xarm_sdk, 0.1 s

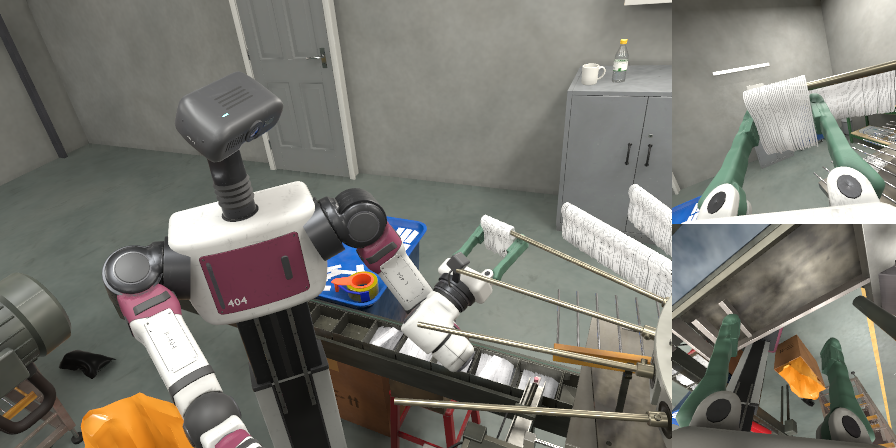R 546 -89 121, 0 0 -100, 0 -100 0, 100. L 228 429 376, -34 86 37, 93 37 -1, 58. Camera 880 35 889, -85 14 -52, 25 96 -15
right.set_servo_cartesian([546.5, -89.0, 120.6, -180.0, 0.0, -0.1])
right.set_gripper_position(850)
left.set_servo_cartesian([228.1, 428.8, 375.7, -0.8, -68.1, -67.5])
left.set_gripper_position(496)

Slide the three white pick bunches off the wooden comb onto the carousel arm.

right.set_servo_cartesian([546.6, -88.6, 120.5, -180.0, 0.0, -0.1])
left.set_servo_cartesian([246.2, 435.9, 375.4, -1.1, -68.1, -67.3])
left.set_gripper_position(476)
